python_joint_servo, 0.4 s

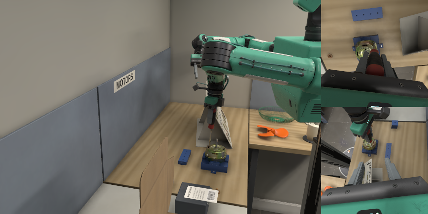R joints 84 86 -78 121 -52 72 -59, 434 -316 1213, 0 67 -74, 100 0 0, 50. L joints 101 -1 -110 106 -89 67 -106, 412 -125 1051, 6 -3 -100, -53 -85 -1, 29. Torso joints 771. Base. Camera 660 1187 1563, -1 -95 -32, -100 1 0
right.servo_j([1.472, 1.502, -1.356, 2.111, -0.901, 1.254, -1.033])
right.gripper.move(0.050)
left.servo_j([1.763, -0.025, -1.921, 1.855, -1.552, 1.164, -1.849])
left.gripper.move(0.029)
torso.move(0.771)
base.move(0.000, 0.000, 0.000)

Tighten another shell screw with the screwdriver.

right.servo_j([1.476, 1.503, -1.353, 2.111, -0.898, 1.259, -1.030])
left.servo_j([1.775, -0.015, -1.910, 1.860, -1.528, 1.157, -2.087])
left.gripper.move(0.000)
torso.move(0.768)
